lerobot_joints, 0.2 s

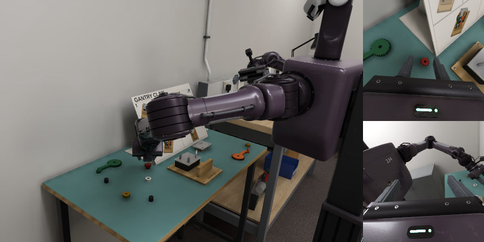R joints 50 63 -37 114 -55 67 -107, 362 -92 378, -43 90 -7, 87 39 -31, 110. L joints 78 74 -106 104 -20 -2 -102, 555 267 60, 56 -41 -72, -59 -81 0, 45. Torso joints 736. Base. Camera -265 914 604, 66 -67 -35, -69 -72 6
{"right_j1.pos": 50.2, "right_j2.pos": 63.3, "right_j3.pos": -37.1, "right_j4.pos": 114.0, "right_j5.pos": -55.3, "right_j6.pos": 67.3, "right_j7.pos": -106.6, "right_grip.pos": 100, "left_j1.pos": 78.4, "left_j2.pos": 73.9, "left_j3.pos": -106.1, "left_j4.pos": 104.3, "left_j5.pos": -20.5, "left_j6.pos": -1.8, "left_j7.pos": -102.1, "left_grip.pos": 41, "t1.pos": 736.4, "forward.pos": 0.0, "left.pos": 0.0, "turn_left.pos": 0.0}

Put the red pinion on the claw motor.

{"right_j1.pos": 50.1, "right_j2.pos": 63.4, "right_j3.pos": -37.0, "right_j4.pos": 114.0, "right_j5.pos": -55.3, "right_j6.pos": 67.3, "right_j7.pos": -106.6, "right_grip.pos": 100, "left_j1.pos": 79.0, "left_j2.pos": 73.1, "left_j3.pos": -105.9, "left_j4.pos": 103.2, "left_j5.pos": -22.3, "left_j6.pos": 0.9, "left_j7.pos": -104.1, "left_grip.pos": 41, "t1.pos": 736.4, "forward.pos": 0.0, "left.pos": 0.0, "turn_left.pos": 0.0}
